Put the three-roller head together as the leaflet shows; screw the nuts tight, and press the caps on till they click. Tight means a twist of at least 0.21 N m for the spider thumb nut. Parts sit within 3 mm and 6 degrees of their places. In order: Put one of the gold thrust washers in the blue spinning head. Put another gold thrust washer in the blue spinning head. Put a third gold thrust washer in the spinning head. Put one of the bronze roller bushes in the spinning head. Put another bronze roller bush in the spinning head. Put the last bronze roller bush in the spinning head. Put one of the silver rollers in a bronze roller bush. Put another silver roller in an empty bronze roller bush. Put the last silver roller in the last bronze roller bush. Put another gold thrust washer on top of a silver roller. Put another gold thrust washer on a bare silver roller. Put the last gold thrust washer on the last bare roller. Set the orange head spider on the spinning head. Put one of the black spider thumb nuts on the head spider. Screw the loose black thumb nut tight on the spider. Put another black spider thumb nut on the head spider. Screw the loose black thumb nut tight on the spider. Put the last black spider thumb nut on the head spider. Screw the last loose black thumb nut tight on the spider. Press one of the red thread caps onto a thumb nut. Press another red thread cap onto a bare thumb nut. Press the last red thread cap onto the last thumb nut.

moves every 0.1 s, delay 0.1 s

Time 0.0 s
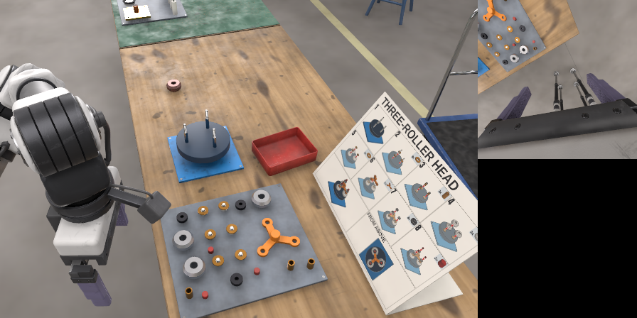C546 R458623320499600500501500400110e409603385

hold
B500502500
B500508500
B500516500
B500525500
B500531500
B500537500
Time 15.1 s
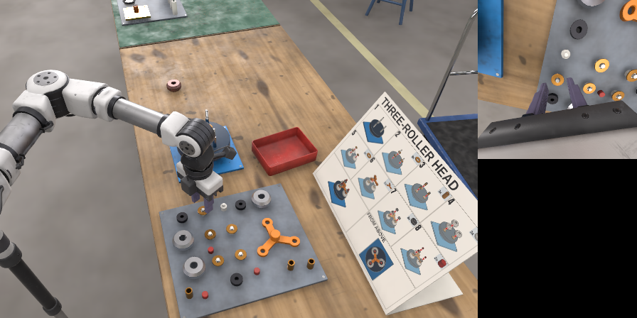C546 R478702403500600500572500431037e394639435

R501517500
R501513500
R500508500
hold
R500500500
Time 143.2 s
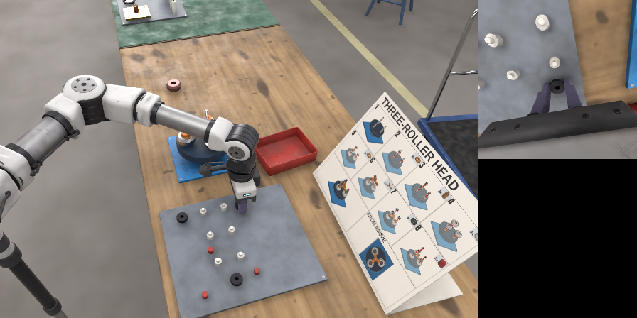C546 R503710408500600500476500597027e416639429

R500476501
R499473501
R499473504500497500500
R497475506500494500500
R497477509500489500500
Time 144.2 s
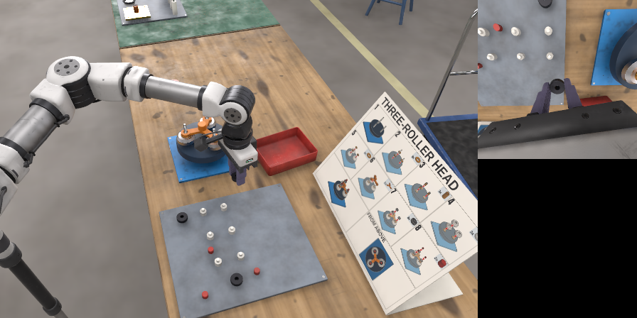C546 R500688415500600500448500586027e412627430

R493484516500481500500
R493484517500481500500e490496502
R494485518500481500500e492495501
R493485518500481500500
R493485518500481500500
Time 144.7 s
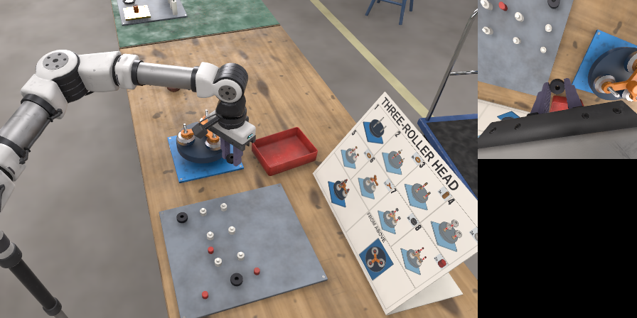C546 R497680423500600500423500564027e407624431

R493486518500481500500
R493488519500481500500
R493488519500481500500
R492489520500481500500
R491491520500481500500
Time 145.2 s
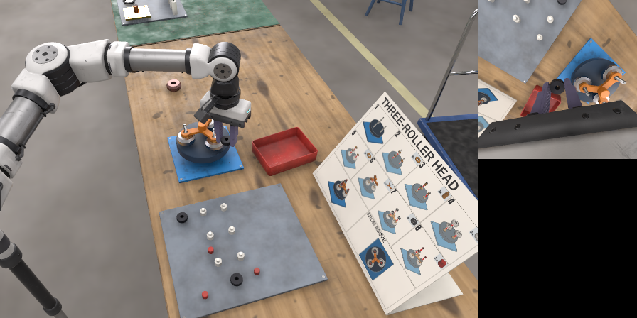C546 R493674433500600500407500536027e403620431

R491492521500481500500
R492493522500481500500
R492494522500481500500
R492496522500481500500
R491496522500481500500
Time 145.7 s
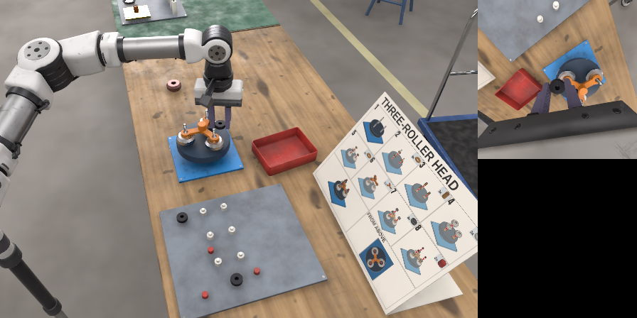C546 R489670443500600499400500503027e400617431

R491497522500481500500
R491498522501481500500
R491500522501481500500
R491500523500481500500
R492500523500481500500
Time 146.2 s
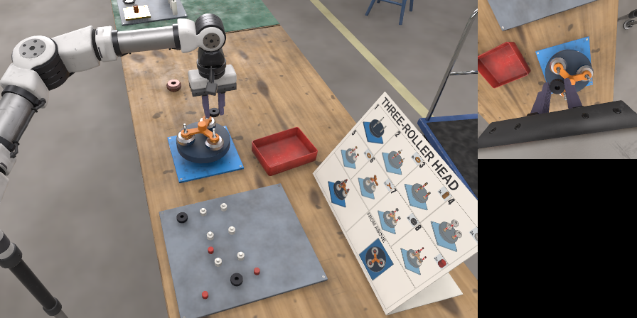C546 R485669454500600500405500470027e398616431

R492500522500481500500
R492500522500481500500
R491499522500482500500
R491500522500484500500
R492500519501489500500
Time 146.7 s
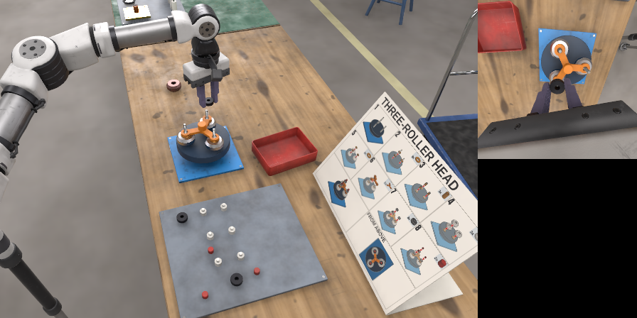C546 R481669466500600499419500441027e397616431

R494500515501493500500
R497499508
R499500503500499500500
hold
R500500500
hold
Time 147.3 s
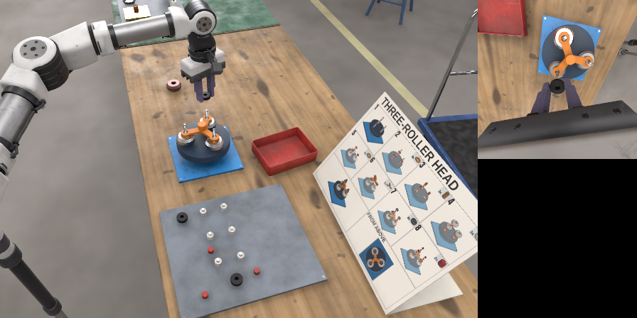C546 R479669471500600500425500434027e398617431

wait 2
R500507500
R500514500
R500520501
R500521501
R500518500
R500514500
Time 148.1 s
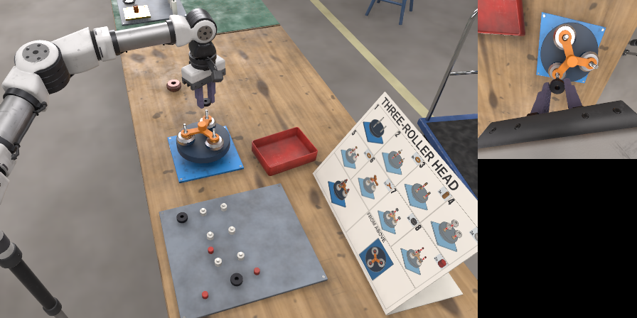C546 R479676471500600500425500434027e397620432

R500513500
R500515500
R500515500
R500512500
R500507500
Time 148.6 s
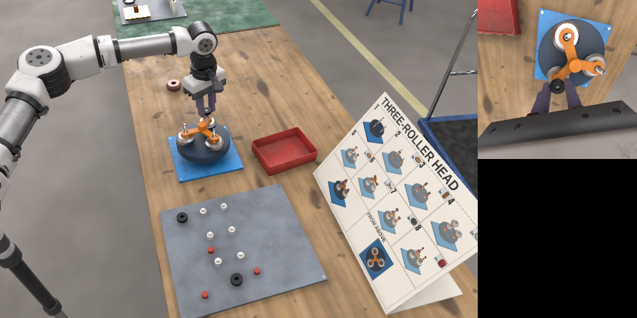C546 R479683471500600500424500434027e397623433

hold
hold
hold
R500499501500522500500
R500499501500543500500
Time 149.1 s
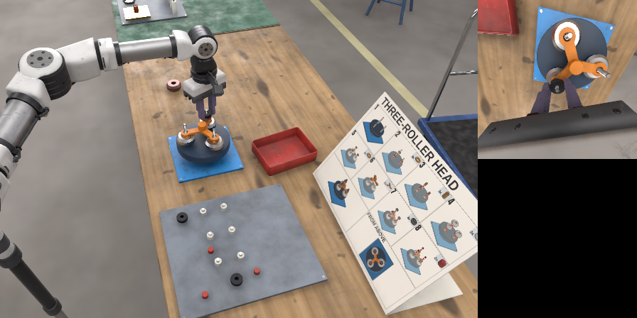C546 R479685471500600500425500434027e397624433

R500499501500556500500
R500499501500557500500
R500499501500557500500
R500500501500557500500
R500500501500557500500
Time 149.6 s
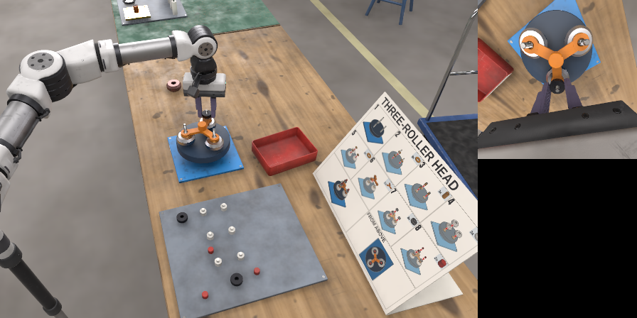C546 R479685471500600500401500514027e397626434

R500500501500557500500
R500500501500557500500
R500500501500557500500
R500500501500557500500
R500500501501557500500
